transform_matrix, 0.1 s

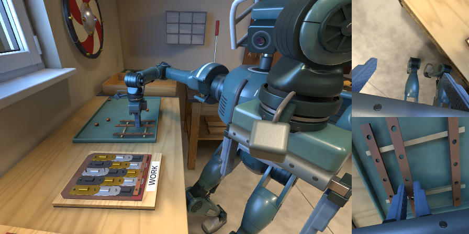R 342 -365 50, -1 1 -100, -55 -83 0, 13. L 415 243 250, 0 0 -100, 0 -100 0, 110. Base. Camera 613 307 455, -52 -72 -46, -82 58 2
right matrix: 0.834 -0.552 -0.007 0.342 -0.552 -0.834 0.007 -0.365 -0.010 -0.002 -1.000 0.050; gripper: 0.013
left matrix: 1.000 0.001 0.000 0.415 0.001 -1.000 -0.001 0.243 0.000 0.001 -1.000 0.250; gripper: 0.110
base: 0.000 0.000 0.000

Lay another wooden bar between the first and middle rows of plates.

right matrix: 0.875 -0.484 -0.007 0.347 -0.484 -0.875 0.007 -0.359 -0.010 -0.003 -1.000 0.070; gripper: 0.000
